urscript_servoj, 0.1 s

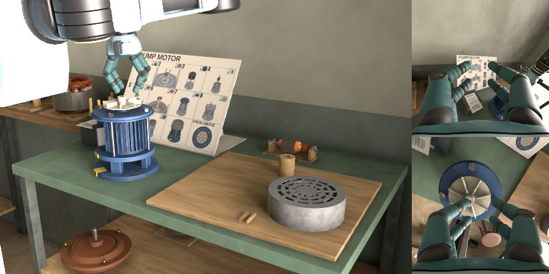R joints 96 23 -94 110 -90 86 -27, 400 -12 235, 8 1 -100, 41 -91 2, 35, tips 18 -25 131, 19 26 131, -19 25 131, -19 -24 131. L joints -1 21 55 127 -81 85 -109, 412 367 404, 80 -60 -7, -55 -77 32, 26, tips 19 20 131, 19 -22 132, -19 -22 132, -19 22 132. Torso joints 776. Base. Camera -441 -784 472, 80 51 -32, 54 -84 -1
servoj([1.6823, 0.4003, -1.6413, 1.9148, -1.5685, 1.4943, -0.4768]) # right
rq_move(174) # right
set_thumb([0.018, -0.025, 0.131]) # right
set_index([0.019, 0.026, 0.131]) # right
set_middle([-0.019, 0.025, 0.131]) # right
set_ring([-0.019, -0.024, 0.131]) # right
servoj([-0.0247, 0.3714, 0.9637, 2.2181, -1.4209, 1.4827, -1.8962]) # left
rq_move(196) # left
set_thumb([0.019, 0.020, 0.131]) # left
set_index([0.019, -0.022, 0.132]) # left
set_middle([-0.019, -0.022, 0.132]) # left
set_ring([-0.019, 0.022, 0.132]) # left
set_torso([0.776])
set_base([0.000, 0.000, 0.0000])

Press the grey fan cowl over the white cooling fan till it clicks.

servoj([1.6950, 0.4872, -1.6643, 1.9850, -1.6749, 1.4544, -0.3018]) # right
rq_move(177) # right
set_thumb([0.018, -0.026, 0.131]) # right
rq_move(209) # left
set_thumb([0.019, 0.016, 0.130]) # left
set_index([0.019, -0.018, 0.130]) # left
set_middle([-0.019, -0.018, 0.130]) # left
set_ring([-0.019, 0.018, 0.130]) # left
set_base([0.000, 0.000, 0.0001])
